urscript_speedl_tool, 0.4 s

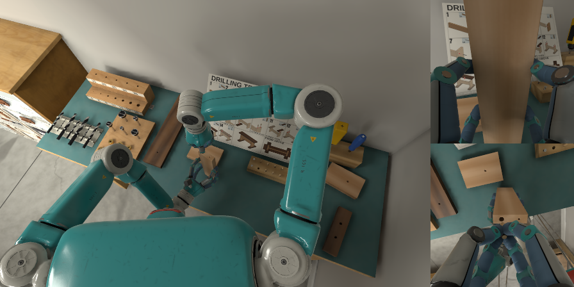R -91 728 349, 1 100 -1, 15 -1 -99, 1, tips 0 -6 123, 9 0 124, 0 9 124, -6 0 123. L -84 898 337, 59 0 81, 58 -70 -42, 79, tips 0 47 123, 45 0 122, 0 -45 123, -47 0 123. Base. Camera 1025, -6 90 44, 100 7 0

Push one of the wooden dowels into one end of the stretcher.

speedl(in_tool([0.000, 0.000, 0.000, 0.00, 0.00, 0.00]), a=5) # right
rq_move(255) # right
set_thumb([0.000, 0.000, 0.000]) # right
set_index([-0.003, 0.000, -0.002]) # right
set_middle([0.000, 0.000, 0.000]) # right
set_ring([0.000, 0.000, 0.000]) # right
speedl(in_tool([-0.011, -0.011, 0.001, 0.00, 0.00, 0.00]), a=5) # left
rq_move(125) # left
set_thumb([0.000, 0.000, 0.000]) # left
set_index([0.000, 0.000, 0.000]) # left
set_middle([0.000, 0.000, 0.000]) # left
set_ring([0.000, 0.000, 0.000]) # left
set_base([0.000, 0.000, 0.000])
